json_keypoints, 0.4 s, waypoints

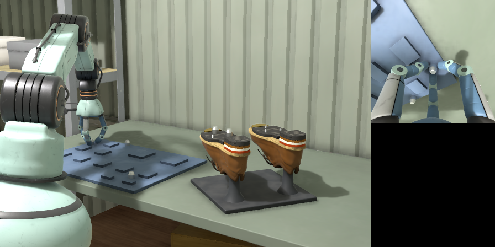R 504 404 806, 1 0 -100, 89 45 1, 24, tips 0 -20 146, 17 10 146, -17 10 146. Base. Camera -780 -982 1295, 78 59 -23, 60 -80 -1
{"arm": {"points": [503.0, 403.7, 926.0, 484.4, 394.1, 805.8, 523.2, 413.9, 806.1], "thumb": [0.0, -20.0, 146.4], "index": [16.9, 9.6, 146.2], "middle": [-17.4, 9.9, 146.2]}, "base": [0.0, 0.0, 0.000]}

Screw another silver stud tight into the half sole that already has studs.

{"arm": {"points": [502.9, 403.7, 926.2, 488.8, 396.4, 806.1, 518.5, 411.5, 806.3], "thumb": [0.0, -13.3, 146.4], "index": [11.8, 7.0, 146.3], "middle": [-12.4, 7.3, 146.3]}}
